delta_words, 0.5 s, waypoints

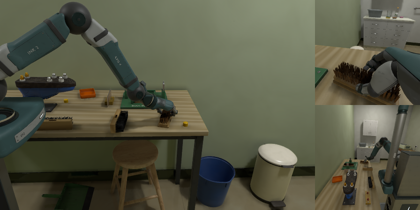R 54 481 1003, 11 78 61, 99 -3 -14, 37, tips 15 21 124, 21 72 126, 4 72 125. Base. Camera 522, 1 40 91, 100 -2 0

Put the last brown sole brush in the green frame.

R left 31 up 32 away 34 tipnear 3 ccw 6 close 15t501511498i499492498m500497499
